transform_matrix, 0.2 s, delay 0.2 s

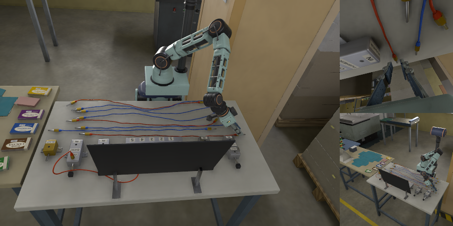R 450 368 973, -1 67 -75, -100 -1 0, 28. Base. Camera 1202 -153 1809, -72 14 -68, 11 99 9
matrix: 0.010 -1.000 -0.007 0.450 -0.746 -0.012 0.666 0.368 -0.666 -0.001 -0.746 0.973; gripper: 0.028
base: 0.000 0.000 0.000

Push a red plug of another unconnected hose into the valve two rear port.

matrix: 0.009 -1.000 -0.005 0.449 -0.607 -0.009 0.795 0.343 -0.795 -0.004 -0.607 0.998; gripper: 0.058
